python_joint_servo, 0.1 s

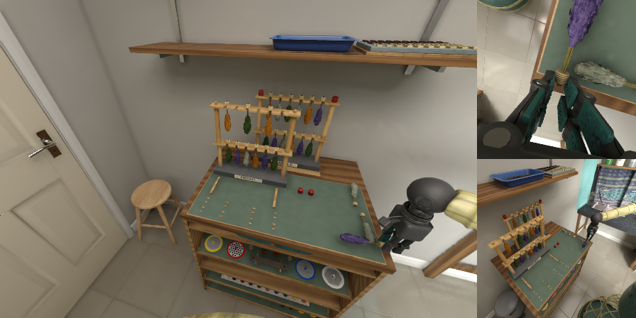R joints 115 77 58 129 -93 -83 142, 545 -396 71, 0 -6 -100, 100 -2 1, 16. Torso joints 645. Camera 134 17 648, 78 17 -60, 21 -98 0
arm.servo_j([2.010, 1.340, 1.013, 2.243, -1.620, -1.457, 2.475])
arm.gripper.move(0.016)
torso.move(0.645)

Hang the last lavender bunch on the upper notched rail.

arm.servo_j([2.043, 1.228, 1.023, 2.258, -1.655, -1.533, 2.512])
arm.gripper.move(0.014)
